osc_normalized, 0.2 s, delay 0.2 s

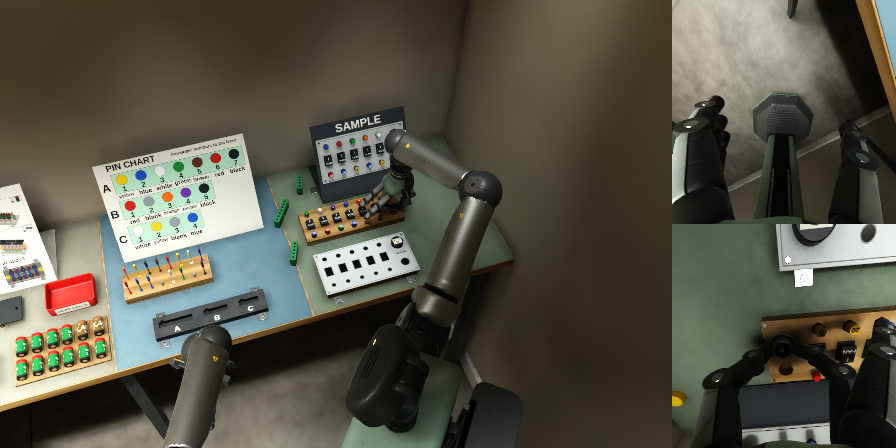R 288 -714 909, 3 2 -100, 76 65 3, 20, tips 0 -22 144, 23 97 134, 0 16 145, -23 97 134. L 484 21 947, 0 0 -100, 0 -100 0, 126, tips 0 76 145, 23 -74 147, 0 -74 147, -23 -74 147. Base. Camera 7 427 2385, 23 -55 -80, -92 -38 0

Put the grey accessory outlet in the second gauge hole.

[-0.131, 0.230, 0.018, 0.000, 0.000, 0.000, 0.92, 0.000, -0.004, 0.006, 0.000, -0.033, 0.024, 0.000, 0.005, 0.000, 0.000, -0.033, 0.024, -0.002, 0.002, 0.001, 0.000, 0.000, 0.000, -1.00, 0.000, 0.000, 0.000, 0.000, 0.000, 0.000, 0.000, 0.000, 0.000, 0.000, 0.000, 0.000, 0.000, 0.000, 0.000]
